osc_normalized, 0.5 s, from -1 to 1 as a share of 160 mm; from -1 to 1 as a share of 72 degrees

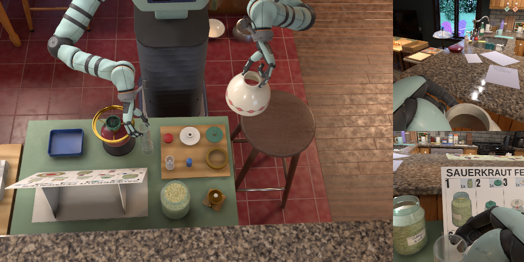R 582 -130 216, 35 56 -75, 84 -54 0, 31, tips 13 16 104, 18 59 105, 3 59 105. L 560 223 466, 50 -52 -70, -72 -69 0, 33, tips 11 -7 104, 12 -69 105, 5 -38 52. Base. Camera 1214 -48 1432, -45 8 -89, 8 100 4

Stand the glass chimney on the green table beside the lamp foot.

[0.000, 0.001, -0.252, 0.000, 0.000, 0.000, 0.60, 0.000, 0.000, 0.000, 0.000, 0.000, 0.000, 0.000, 0.000, 0.000, 0.000, 0.000, 0.000, 0.000, 0.000, 0.000, 0.55, 0.010, -0.001, 0.005, 0.000, 0.000, 0.000, 0.000, 0.000, 0.000, 0.000, 0.000, 0.000]
